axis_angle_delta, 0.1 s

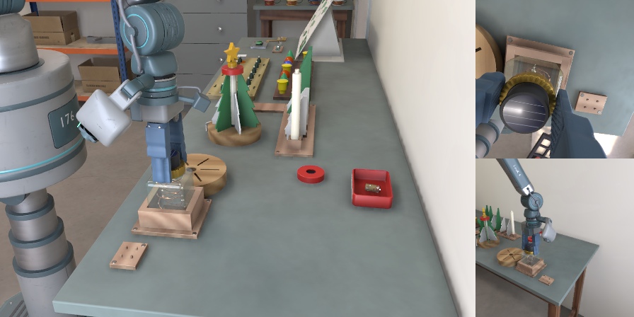R 483 -291 110, -1 -7 -100, -11 -99 7, 58. Base. Camera 721 -983 500, -13 88 -45, 99 14 -3

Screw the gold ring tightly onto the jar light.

position: 0.0 0.0 -0.1; rotation: -0.89 -0.45 0.03 0.4; gripper: 7.1
base: 0.0 0.0 0.0
